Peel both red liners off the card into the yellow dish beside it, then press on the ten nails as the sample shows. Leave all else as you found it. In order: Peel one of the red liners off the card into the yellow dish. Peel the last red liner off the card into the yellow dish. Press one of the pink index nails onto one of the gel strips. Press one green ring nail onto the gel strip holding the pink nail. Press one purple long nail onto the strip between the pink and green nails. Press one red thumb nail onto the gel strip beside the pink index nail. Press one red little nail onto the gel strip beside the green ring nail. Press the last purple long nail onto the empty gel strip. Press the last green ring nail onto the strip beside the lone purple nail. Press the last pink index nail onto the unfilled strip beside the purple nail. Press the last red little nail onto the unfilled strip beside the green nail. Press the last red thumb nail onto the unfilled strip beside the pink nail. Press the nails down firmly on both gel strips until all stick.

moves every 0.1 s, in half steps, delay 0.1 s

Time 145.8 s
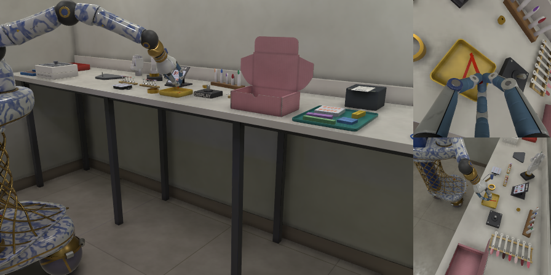C518 R467575687540576551584492447000t500493647i507504647m493504647e365500651

hold
hold
hold
Rt500502499i498499499m502498499
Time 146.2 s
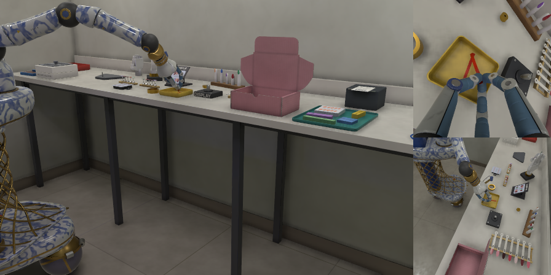C518 R467576687540576551584491446000t500493647i507504647m493504647e365500651

Rt500501500i499500500m501500500
Rt500499500i501500500m499500500
Rt500498500i501501500m499501500
Rt500497499i502501499m498501499
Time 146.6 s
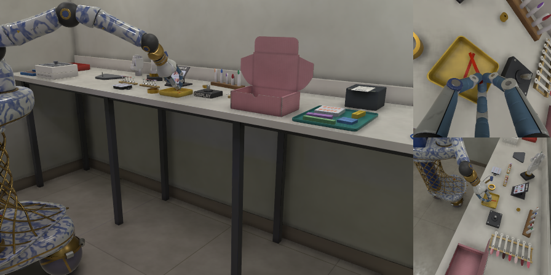C518 R467576687540576551584491447001t500492648i508505647m492504648e365500651

Rt500497500i503502500m497501500
Rt500494500i505503500m495503500
Rt500496500i504502500m496502500
hold
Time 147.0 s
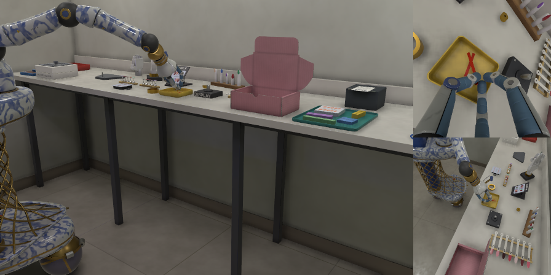C518 R467576687540576551584491447010t500487647i511507647m489506647e365500651

hold
hold
hold
R498492499
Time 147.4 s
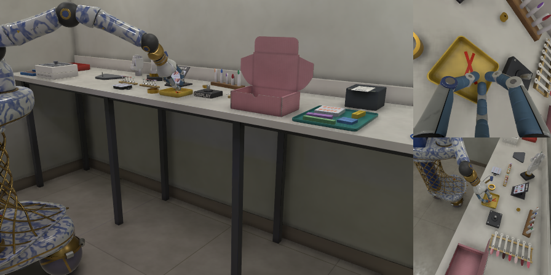C518 R467576687540576551584491447013t500485647i513507647m487507647e365500651

R496480498
R491464495
R484448496
R473448499498498499500
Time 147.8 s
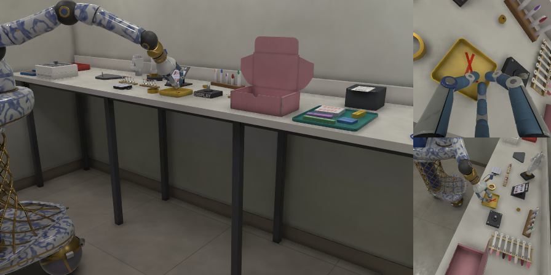C518 R466571686540576551584491446013t500485647i513507647m487507647e363494651

R461464506497494501500
R456480511493488501500
R458488512488478501500
R456494515484470501500
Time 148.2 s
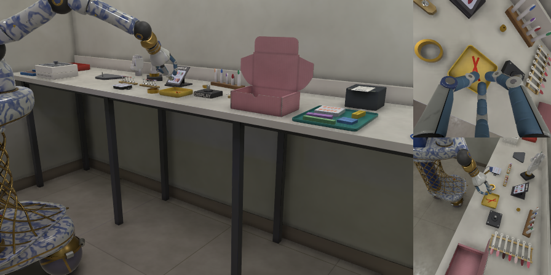C518 R457564687537578550587489452013t500485647i513507647m487507647e358485651

R449498516482468500500
R440500520482468500500
R431500525482468500500
R428500525481468501500
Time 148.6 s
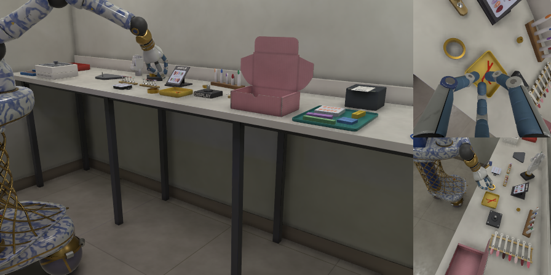C518 R446564691527584547595484475013t500485647i513507647m487507647e353479654

R426500525483468502500
R426500525484468501500
R428500525482466500500
R428500525481466501500
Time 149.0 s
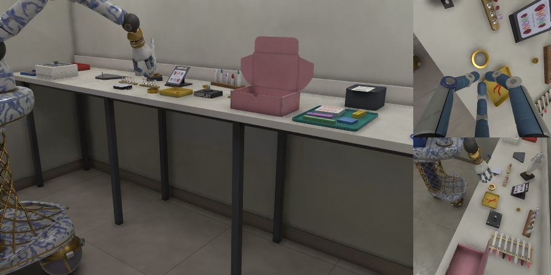C518 R430564696517589542598481500013t500485647i513507647m487507647e346472658

R428500525481468501500
R426500525482468500500
R425500526482468500500
R427500527481468501500
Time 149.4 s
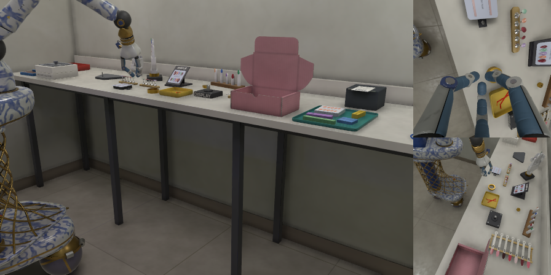C518 R414565701509594532595482526013t500485647i513507647m487507647e338466662

R428500525481468501500
R425502526481468501500
R425502526482468500500
R427502527482468500500
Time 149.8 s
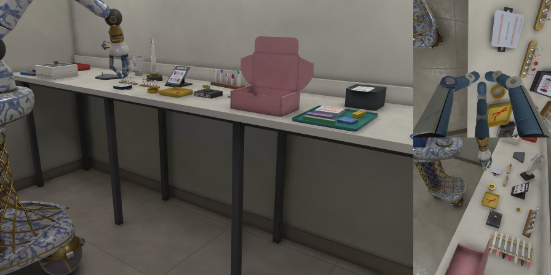C518 R398565706503598521586487549013t500485647i513507647m487507647e330462667

R427500527481466501500
R427500527481466501500
R428502525484468501500
R437502521487474500500
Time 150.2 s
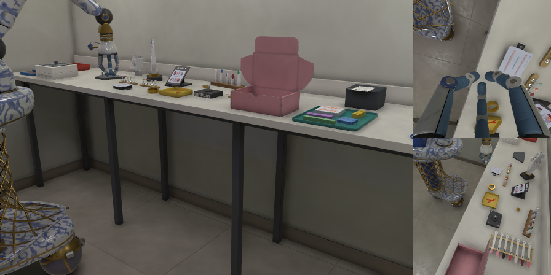C518 R382565712500600508571494570013t500485647i513507647m487507647e323459670

R453500516488480501500
R472500510493488501500
hold
hold
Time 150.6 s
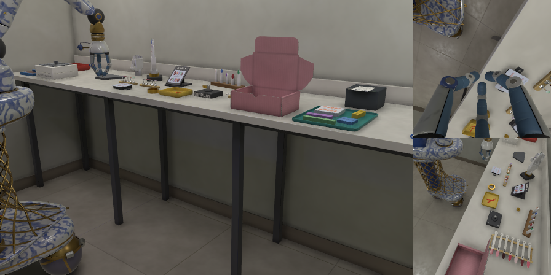C518 R374566714500600501562499579013t500485647i513507647m487507647e320458672

hold
Rt500493498i494497500m506497500
hold
Rt500491499i495497500
